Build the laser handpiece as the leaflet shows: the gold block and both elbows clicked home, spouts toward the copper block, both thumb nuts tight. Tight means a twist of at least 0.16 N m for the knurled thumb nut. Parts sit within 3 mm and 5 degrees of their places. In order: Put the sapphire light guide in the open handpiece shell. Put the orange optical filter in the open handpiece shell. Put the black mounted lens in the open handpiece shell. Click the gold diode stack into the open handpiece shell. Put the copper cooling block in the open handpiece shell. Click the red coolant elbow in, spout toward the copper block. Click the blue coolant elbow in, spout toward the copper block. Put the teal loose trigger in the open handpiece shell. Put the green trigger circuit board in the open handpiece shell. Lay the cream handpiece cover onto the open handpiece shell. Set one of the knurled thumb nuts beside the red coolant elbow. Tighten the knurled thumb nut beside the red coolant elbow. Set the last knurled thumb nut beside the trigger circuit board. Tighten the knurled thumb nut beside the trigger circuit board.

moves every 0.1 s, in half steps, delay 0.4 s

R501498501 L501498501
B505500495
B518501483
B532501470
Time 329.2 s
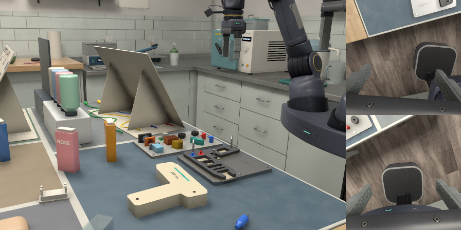C515 R552526545500600500484500599110e605460602 L592511433500600500484500599110e661458471

R493504502 B539501465
B535501469
B521501481
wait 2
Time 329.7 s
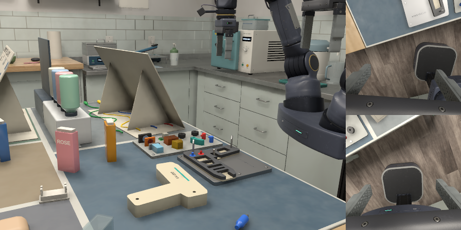C515 R543526549500600500490500600110e601460603 L577511436500600500490500600110e651458470

hold
hold
hold
hold
hold
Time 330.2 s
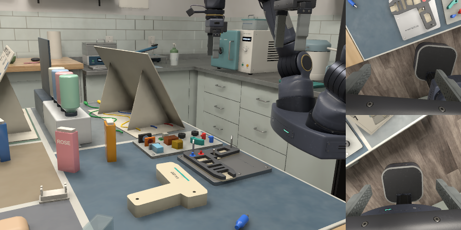C515 R537526554500600500494500600110e596460605 L566511438500600500494500600110e638458469

L483512509500510500460
L455528519500520500460
R499500502 L428548530500532500460
L408560537500542500500
L397568542499548502460
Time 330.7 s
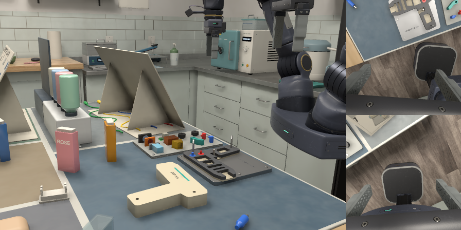C515 R536526554500600500495500600110e595460605 L565511439500600500495500600110e637458469

L396568543500548503460
L396568543500548503460
L394568542499548502464
L393570544499550502500
L392570545500550503500
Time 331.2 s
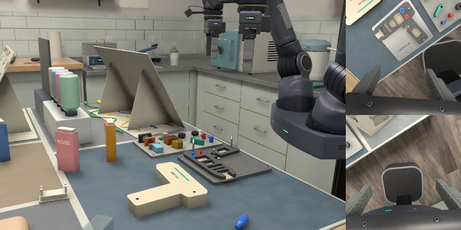C515 R536526554500600500495500600110e595460605 L543526447501600500529500596070e621461466

L393570544500548503500
L394570542499548502500
L401572540499546502500
L408580537499542502500
L434584527500530503500
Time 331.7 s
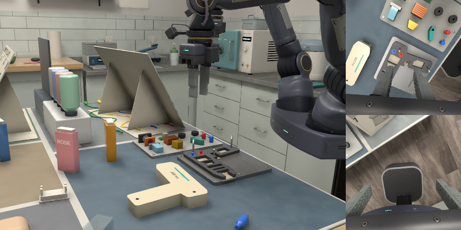C515 R536526554500600500495500600110e595460605 L515544458500600500567500574034e595471464

L457588517500520503500
L481572505499510502500
L493556502
L499530502
hold
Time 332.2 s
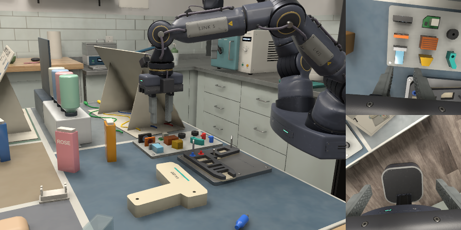C515 R536526554500600500495500600110e595460605 L492566467501600500588499547034e571491468

hold
hold
hold
hold
L504496501
hold
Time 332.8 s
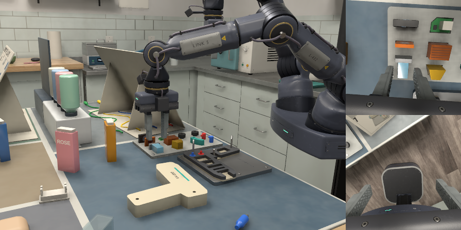C515 R536526554500600500495500600110e595460605 L490576467500600500589500545034e567497469

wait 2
L503510500502496501500
L505524496502492501493
L505532496
L503532500
L500518503
L502506501
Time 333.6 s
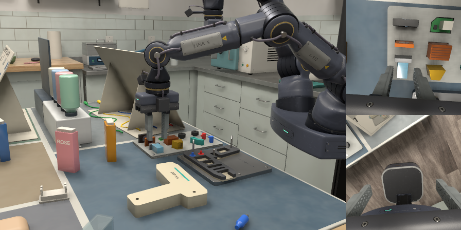C515 R536526554500600500495500600110e595460605 L491577467500600500589500546034e567497468

hold
hold
hold
hold
L502498501500500500473
hold
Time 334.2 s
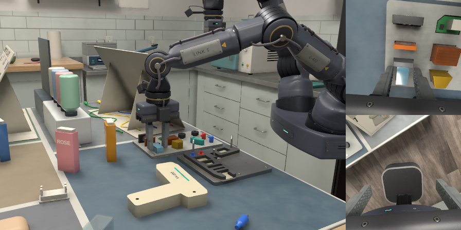C515 R536526554500600500495500600110e595460605 L491582467500600500588500548034e566499467

hold
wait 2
L502470501
L503440500
L512418491
L527420478
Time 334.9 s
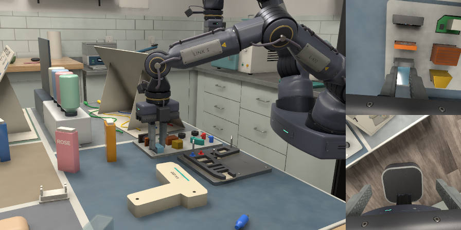C515 R536526554500600500495500600110e595460605 L491582467500600501588500548019e566499467

L552440452
L574466428
L587486413
L587496413
L587500413
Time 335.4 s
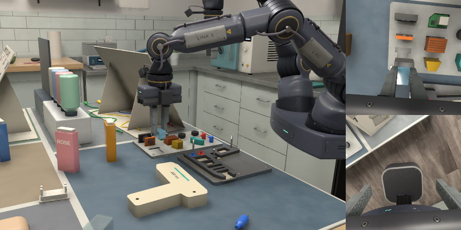C515 R536526554500600500495500600110e595460605 L493569464499600500588500548019e570493467

L586498415
L587498413
L585502417
L570522433
L550544452
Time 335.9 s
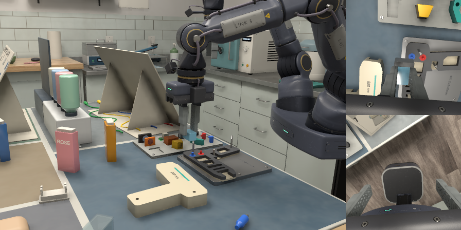C515 R536526554500600500495500600110e595460605 L514565443499600501588500548019e588481456

L527552475
L511544493
L502526501
hold
hold
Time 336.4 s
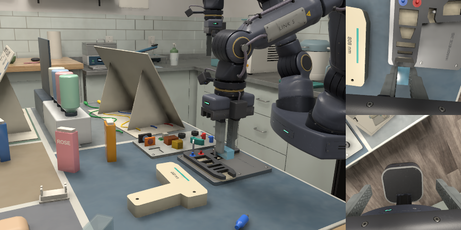C515 R536526554500600500495500600110e595460605 L532570424500600501588500548019e599478449

hold
hold
hold
hold
L500496503
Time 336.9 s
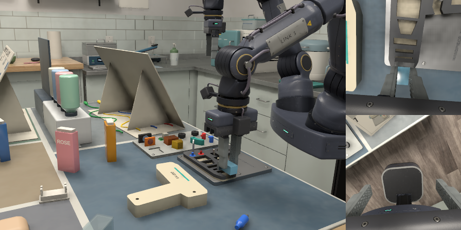C515 R536526554500600500495500600110e595460605 L533576423500600501588500548019e598480448

hold
L502498504
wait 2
L502504501
L503512500
L503518500498500499500
L502516501
hold
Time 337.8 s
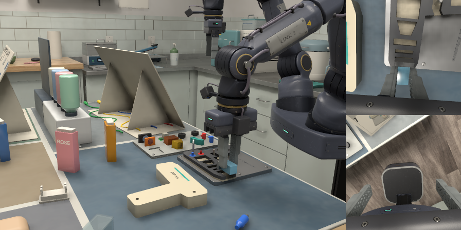C515 R536526554500600500495500600110e595460605 L533576423500600501588500548019e598480448

L502502501
hold
hold
L503500502500500500510
L503500502500500500509
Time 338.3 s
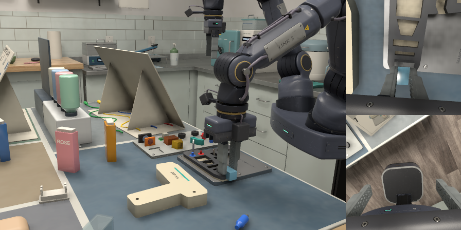C515 R536526554500600500495500600110e595460605 L533580423500600500588500548019e597482447

hold
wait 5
L502472501
L498448506
L482434524
L462440546499502502518
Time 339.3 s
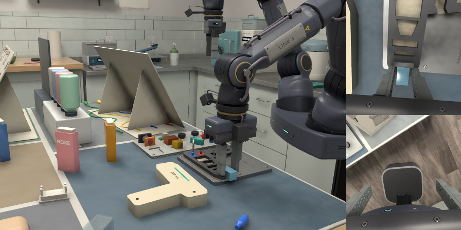C515 R536526554500600500495500600110e595460605 L533580423500600500588500548028e597482447

L439462572
L426484589500502500500
L418498599
L414498601500502500500
L416498599
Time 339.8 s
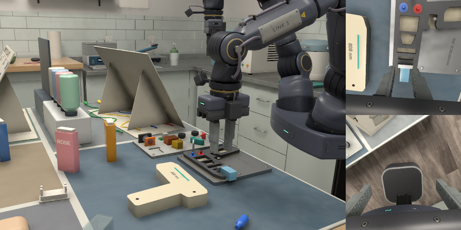C515 R536526554500600500495500600110e595460605 L528568429499600500588501547028e598478451

L418498599500502500500
L417500600
L416502599
L423512590499502502500
L432522581
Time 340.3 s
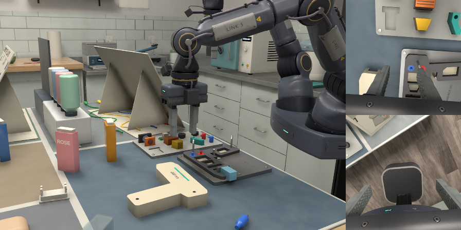C515 R536526554500600500495500600110e595460605 L506567454500600500589500546046e583483459

L458536551
L482540524
L498528503
hold
hold
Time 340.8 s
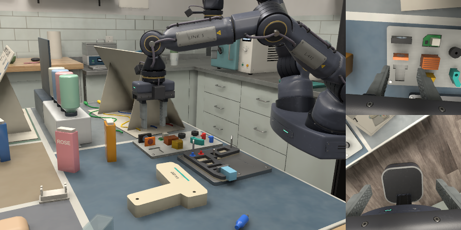C515 R536526554500600500495500600110e595460605 L487570477500600499590500544046e565496474

hold
hold
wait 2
L503498500
hold
hold
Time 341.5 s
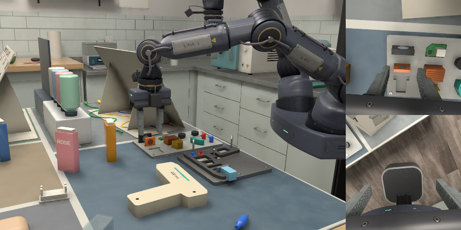C515 R536526554500600500495500600110e595460605 L485575478500600499590500545046e562500476

hold
L502510497500496500500
L503522492500492500493
L503532492
L503528500
L502518501
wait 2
L502498501500500500461
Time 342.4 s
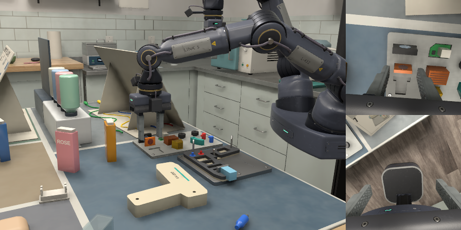C515 R536526554500600500495500600110e595460605 L485579477500600500588500548046e562502475

hold
hold
hold
hold
hold
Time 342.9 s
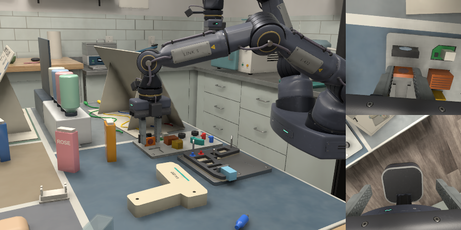C515 R536526554500600500495500600110e595460605 L485582477500600499588500548031e561503475

L504470501
L506440499
L514416488
L528420474e530462478
L554440446
L576470422
L591488406
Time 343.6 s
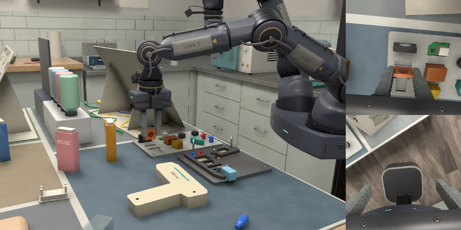C515 R536526554500600500495500600110e595460605 L486574476500600500588500548031e563500475

L592496407
L592498407
L589498407
L591498406
L589502412
